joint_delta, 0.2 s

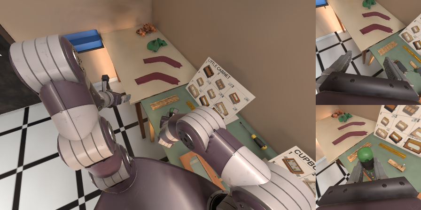R joints -54 15 63 86 -122 49 -16, 428 82 202, 84 8 -53, 11 -99 1, 32. L joints 44 5 21 136 128 36 14, 396 366 311, 75 7 -66, 5 -100 -5, 94. Torso joints 800. Base. Camera 10 26 866, 56 19 -81, 32 -95 0

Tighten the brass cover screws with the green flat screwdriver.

R481532473484584511473469 L500500499500499500501500 B500500500
